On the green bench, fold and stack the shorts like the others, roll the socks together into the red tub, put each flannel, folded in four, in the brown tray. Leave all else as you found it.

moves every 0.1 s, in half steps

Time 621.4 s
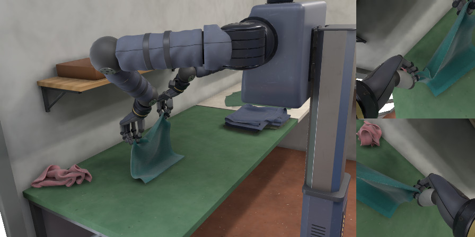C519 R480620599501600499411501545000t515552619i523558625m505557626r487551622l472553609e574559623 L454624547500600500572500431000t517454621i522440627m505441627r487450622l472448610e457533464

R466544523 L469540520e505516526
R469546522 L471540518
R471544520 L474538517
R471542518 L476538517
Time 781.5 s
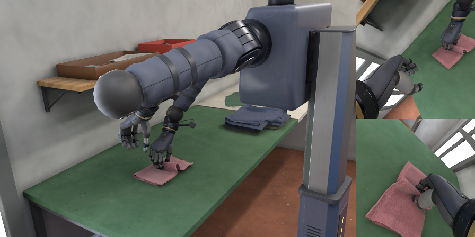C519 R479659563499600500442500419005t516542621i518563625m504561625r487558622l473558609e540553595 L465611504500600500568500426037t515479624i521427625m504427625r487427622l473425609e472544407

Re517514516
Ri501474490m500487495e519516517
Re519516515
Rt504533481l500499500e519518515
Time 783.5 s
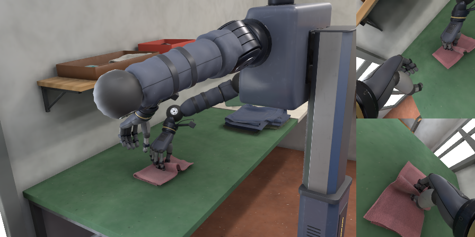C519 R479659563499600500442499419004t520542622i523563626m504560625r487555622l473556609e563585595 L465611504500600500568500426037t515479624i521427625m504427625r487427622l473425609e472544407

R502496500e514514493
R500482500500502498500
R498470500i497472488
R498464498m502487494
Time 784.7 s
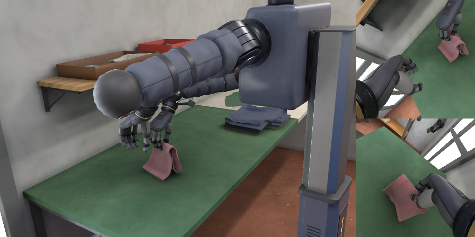C519 R479635563500600500435500424003t518542622i518563626m504559625r487553621l473555609e568581602 L465611504500600500568500426037t515479624i521427625m504427625r487427622l473425609e472544407

R502450502500510500500
R503450503500514498500
R505450507500520500500
R510450512500524500500
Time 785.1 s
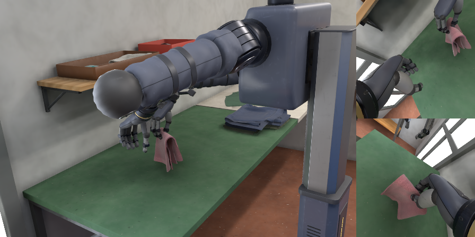C519 R480624564500600500427500432003t518542622i518563626m504559625r487553621l473555609e570577607 L465611504500600500568500426037t515479624i521427625m504427625r487427622l473425609e472544407

R513450515500526500500
R514448520500528500500
R516450520500526500500e521490517
R515452516500524500500e520530486
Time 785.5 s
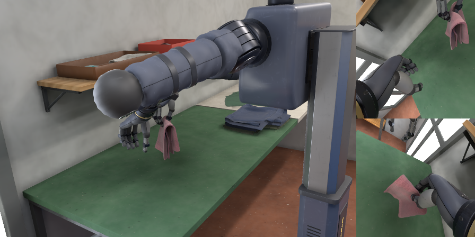C519 R482614567500600500416500446004t517542622i518563626m504559625r487553622l473555609e575575611 L465611504500600500568500426037t515479624i521427625m504427625r487427622l473425609e472544407

R515454516500526500500e513576443
R515456518500526498500e502590418
R515460518500526498500e490576416
R515462518500526498500e483556422
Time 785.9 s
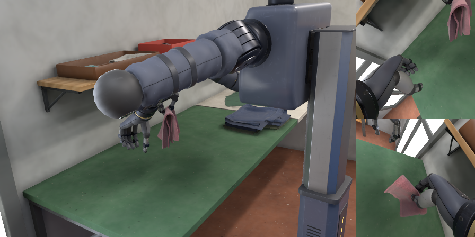C519 R486603572500600500406500465004t517542622i518563626m504559625r487553622l473555609e577591597 L465611504500600500568500426037t515479624i521427625m504427625r487427622l473425609e472544407

R515464518500526498500e477540429
R515466518500524498500e473526437
R513468515500522498500e471518444
R511468513502520498500m501486494e468512452
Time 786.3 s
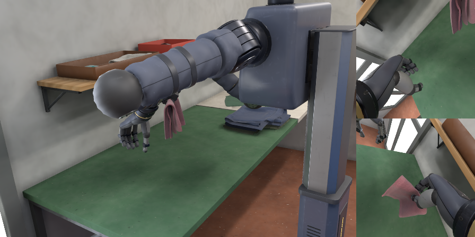C519 R489595575500600499402500482004t516542622i518563626m504560625r487553622l473555609e573598583 L465611504500600500568500426037t515479624i521427625m504427625r487427622l473425609e472544407

R511470513502518498500e469506456
R511472513500518498500t505536478e469502462
R511474513500518500500e471498467
R512478511500516500500e473496473
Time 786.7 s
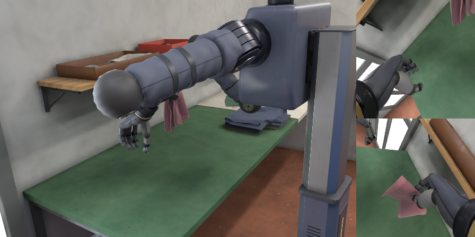C519 R491588578500600500400500495004t516542622i518563626m503560626r487554622l473555609e568600574 L465611504500600500568500426037t515479624i521427625m504427625r487427622l473425609e472544407

R507486506500510500500i502471488e480494487
Re488494497
hold
Rm501485493r500499500
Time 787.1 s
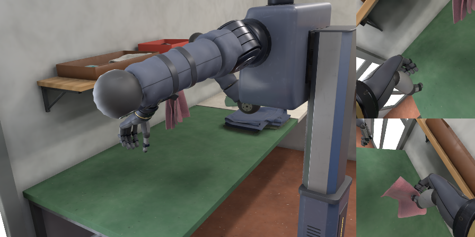C519 R492587579500600499400500498004t516542622i520562626m504560626r487554622l473555609e566600572 L465611504500600500568500426037t515479624i521427625m504427625r487427622l473425609e472544407

Rt505537477l500499500
hold
hold
hold
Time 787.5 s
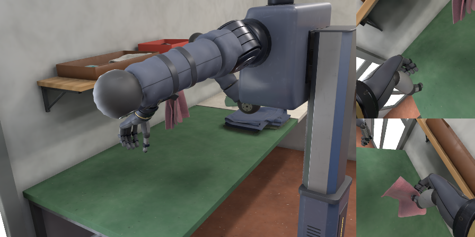C519 R492587579500600500400500498004t516542622i520562626m503560626r487553622l473554609e566600572 L465611504500600500568500426037t515479624i521427625m504427625r487427622l473425609e472544407

hold
hold
hold
hold
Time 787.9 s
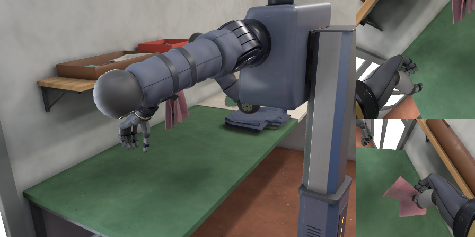C519 R492587579500600500400500498004t516542622i520562626m503560626r487553622l473554609e566600572 L465611504500600500568500426037t515479624i521427625m504427625r487427622l473425609e472544407

hold
hold
hold
hold
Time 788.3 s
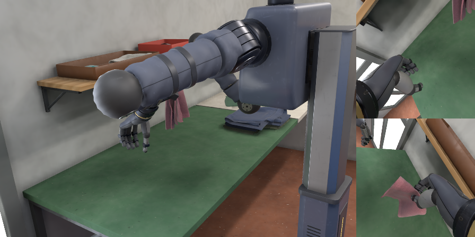C519 R492587579500600500400500498004t516542622i520562626m503560626r487553622l473554609e566600572 L465611504500600500568500426037t515479624i521427625m504427625r487427622l473425609e472544407

hold
hold
R500510500500492500500e503496515
R500520500500484500500e514496530
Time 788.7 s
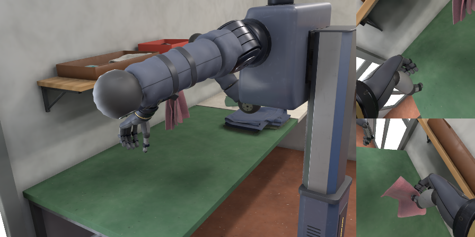C519 R492588579500600500400500494004t516542622i520562626m503560626r487553622l473554609e567600573 L465611504500600500568500426037t515479624i521427625m504427625r487427622l473425609e472544407

R500526500500478500500e520494539
R500528500500476500500e521492542
R498530500500474500500e523490544
R498532500500474500500e523488544
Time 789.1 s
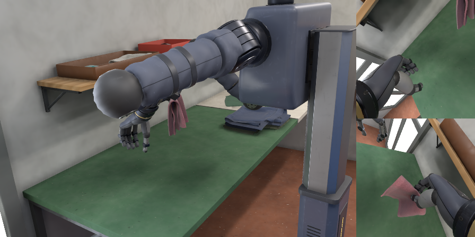C519 R491594579501600500403501476004t517542622i520562626m503560626r487553622l473554609e572599582 L465611504500600500568500426037t515479624i521427625m504427625r487427622l473425609e472544407

R498534498500472500500e521488544
R500534498500468502500e520486539
R500536500500468502500e512488527
R500536498500470500500i500471487
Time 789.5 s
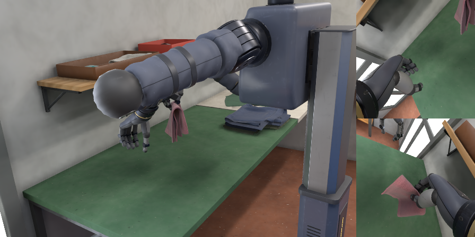C519 R491601578500600501411500454003t518542622i520563626m503559626r487553622l473554609e577597589 L465611504500600500568500426037t515479624i521427625m504427625r487427622l473425609e472544407

R498534498500470500500
R498532498500470500500
R498530498500474500500r500499500
R500528500500476500500t502537477
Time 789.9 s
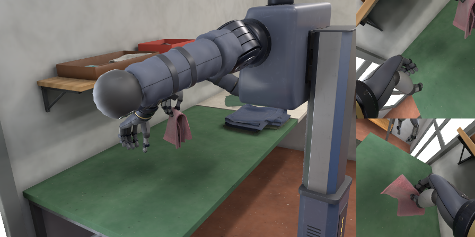C519 R491608578500600501422501437003t520542622i521563626m503558625r487552622l473554609e577596590 L465611504500600500568500426037t515479624i521427625m504427625r487427622l473425609e472544407

R500526500500478500500
R500522500498482500500
R500514498500488500500
hold
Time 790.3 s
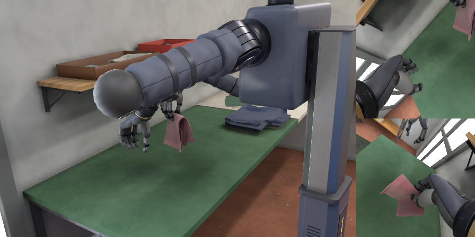C519 R491611578500600501430501428002t520543622i521563626m503558625r487552622l473554609e577596591 L465611504500600500568500426037t515479624i521427625m504427625r487427622l473425609e472544407

R500502500
hold
hold
Re502490517
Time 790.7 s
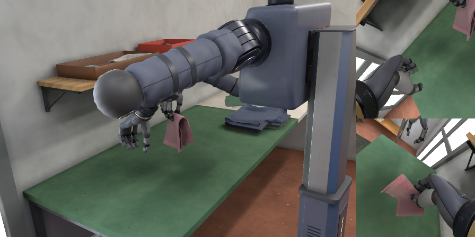C519 R491611578500600501430501428002t520543622i521563626m503558625r487552622l473554609e577596591 L465611504500600500568500426037t515479624i521427625m504427625r487427622l473425609e472544407

Re510472545
Re516454565
Re515446569
Re514442565
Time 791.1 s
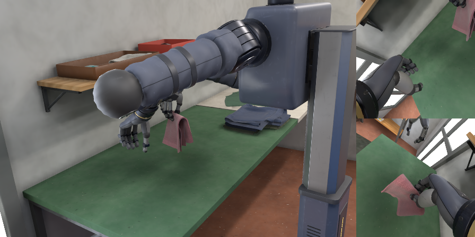C519 R491611578500600501430501428002t520543622i521563626m503558625r487552622l473554609e580588602 L465611504500600500568500426037t515479624i521427625m504427625r487427622l473425609e472544407

Re509438559
Re506434555
Re503434550
R500502500e500432545
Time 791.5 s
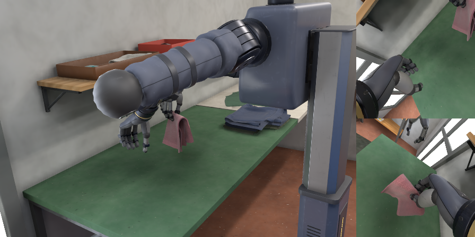C519 R491611578500600501430501428002t520543622i521563626m503558625r487552622l473554609e582575614 L465611504500600500568500426037t515479624i521427625m504427625r487427622l473425609e472544407

Re497430540
Re494428536
Re493430529
Re490428525
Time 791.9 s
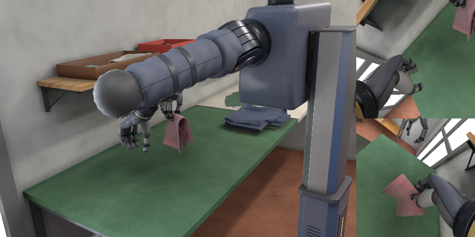C519 R491611578500600501430501428002t520543622i521563626m503558625r487552622l473554609e581561621 L465611504500600500568500426037t515479624i521427625m504427625r487427622l473425609e472544407

Re485428519
Re484430515
Re483430511
Re484424509
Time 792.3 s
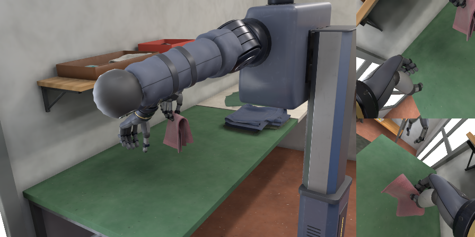C519 R491611578500600501430501428002t520543622i521563626m503558625r487552622l473554609e578546624 L465611504500600500568500426037t515479624i521427625m504427625r487427622l473425609e472544407

Re481424504
Re482430500
Re482450496
hold
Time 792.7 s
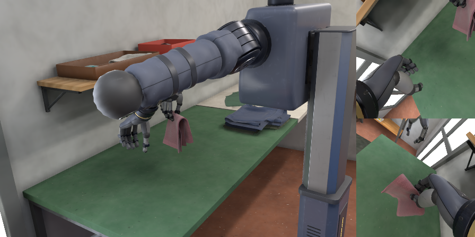C519 R491611578500600501430501428002t520543622i521563626m503558625r487552622l473554609e573534624 L464611504500600500568500426037t515479624i521427625m504427625r487427622l473425609e472544407

hold
hold
hold
hold
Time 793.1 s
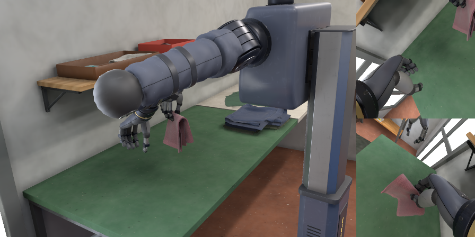C519 R491611578500600501430501428002t520543622i521563626m503558625r487552622l473554609e573533624 L465611504500600500568500426037t515479624i521427625m504427625r487427622l473425609e472544407

hold
hold
hold
hold
Re493470496 Le500496498
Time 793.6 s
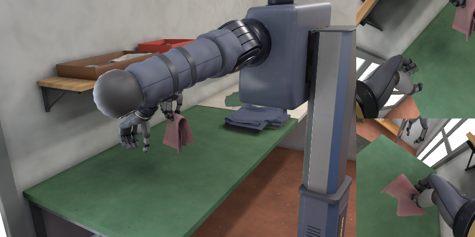C519 R491611578500600501430501428002t520543622i521563626m503558625r487552622l473554609e573533624 L465611504500600500568500426037t515479624i521427625m504427625r487427622l473425609e472544407

Re483450492
Re476438487
Re477442485
Re477446483
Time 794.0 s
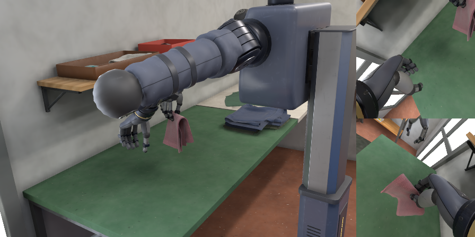C519 R491611578500600501430501428002t520543622i521563626m503558625r487552622l473554609e568523622 L465611504500600500568500426037t515479624i521427625m504427625r487427622l473425609e472544407

Re478450481
Re482454482
Re484460482
Re484464482
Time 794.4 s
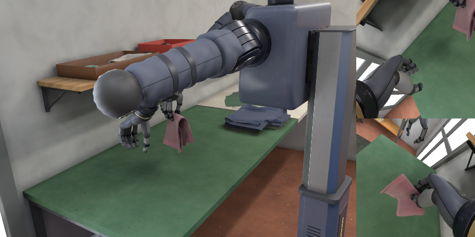C519 R491611578500600501430501428002t520543622i521563626m503558625r487552622l473554609e564515618 L465611504500600500568500426037t515479624i521427625m504427625r487427622l473425609e472544407

Re482464480
Re484466480
hold
hold
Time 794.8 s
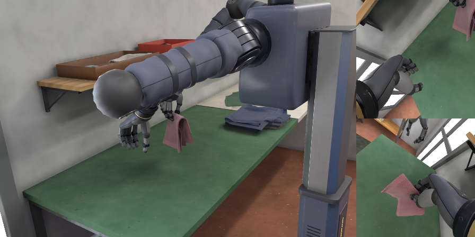C519 R491611578500600501430501428002t520543622i521563626m503558625r487552622l473554609e560510614 L465611504500600500568500426037t515479624i521427625m504427625r487427622l473425609e472544407

hold
hold
hold
hold
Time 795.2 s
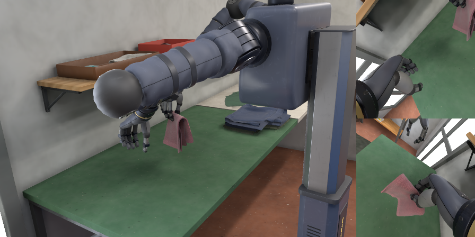C519 R491611578500600501430501428002t520543622i521563626m503558625r487552622l473554609e560510614 L465611504500600500568500426037t515479624i521427625m504427625r487427622l473425609e472544407

R491494496497508505500
R481486494496516509500
R479482495495520511500
R480484498495522511500
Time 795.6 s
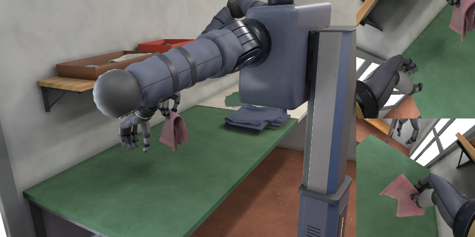C519 R487608577493600498423494437003t520543622i521563627m503558626r487552622l473554609e561509615 L465611504500600500568500426037t515479624i521427625m504427625r487427622l473425609e472544407

R482484498496522509500m502486493
R484484500498522510500
R483484502498522510500
R487486505498522510500
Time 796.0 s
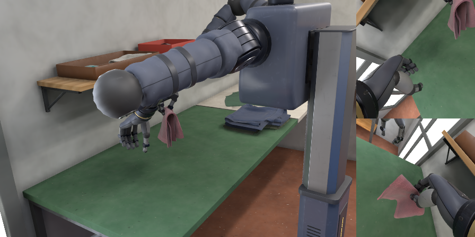C519 R483604577486599498414487450003t520543622i521563627m505559626r487552622l473554609e562507614 L465611504500600500568500426037t515479624i521427625m504427625r487427622l473425609e472544407

R488486508498522508500
R490486510499522506500
R492488510501522506500
R493488511501522506500
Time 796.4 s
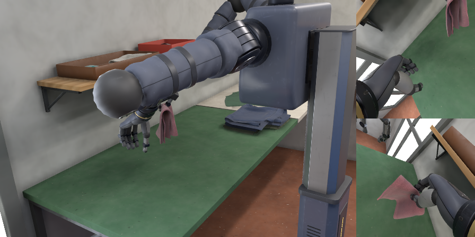C519 R481601579481598500408482465003t519543622i521563627m505559626r487552622l473554609e562504613 L465611504500600500568500426037t515479624i521427625m504427625r487427622l473425609e472544407

R495488513501524504500
R499490514501524504500
R502492517503522505500
R503492515503520503500
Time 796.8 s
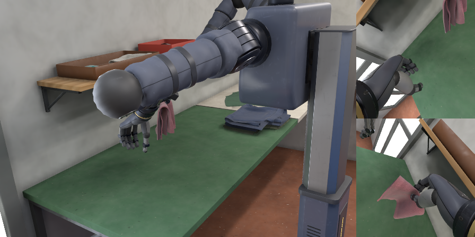C519 R480598582478598504404479480003t518543622i521563627m505560626r487552622l473554609e562500611 L465611504500600500568500426037t515479624i521427625m504427625r487427622l473425609e472544407

R502496511502514500500
R501500504
hold
hold
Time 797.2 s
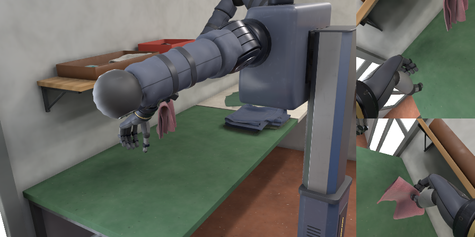C519 R480598583479598506403480485004t518543622i521563627m505560626r487552622l473554609e561498609 L465611504500600500568500426037t515479624i521427625m504427625r487427622l473425609e472544407

hold
hold
hold
hold
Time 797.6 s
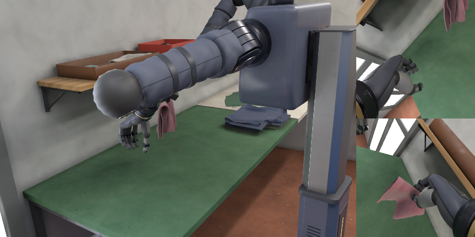C519 R480598583479598506403480484004t518543622i521563627m505560626r487552622l473554609e561498609 L465611504500600500568500426037t515479624i521427625m504427625r487427622l473425609e472544407

hold
hold
Re512504511
Re521518523
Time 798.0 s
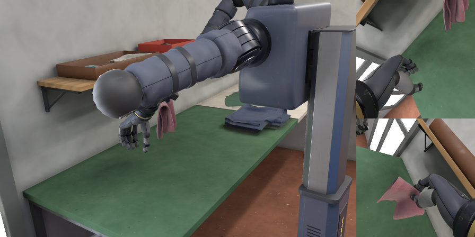C519 R480598583479598506403480484004t518543622i521563627m505560626r487552622l473554609e562498610 L464611504500600500568500426037t515479624i521427625m504427625r487427622l473425609e472544407

Re526526528
Re526530528
Re528532529
Re530536529
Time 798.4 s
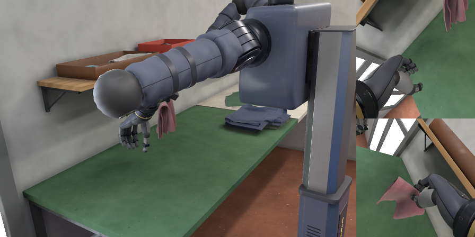C519 R480598583479598506403480484004t518543622i521563627m505560626r487552622l473554609e567506617 L465611504500600500568500426037t515479624i521427625m504427625r487427622l473425609e472544407

Re529542527
Re531548527
Re531550525
R500502500e526556520
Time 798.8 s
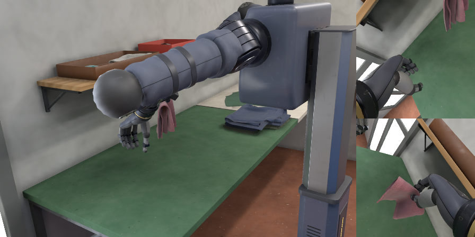C519 R480598583479598506403480484004t518543622i521563627m505560626r487552622l473554609e573518623 L465611504500600500568500426037t515479624i521427625m504427625r487427622l473425609e472544407

Re529560519
Re531566517
Re526570510
Re525574506
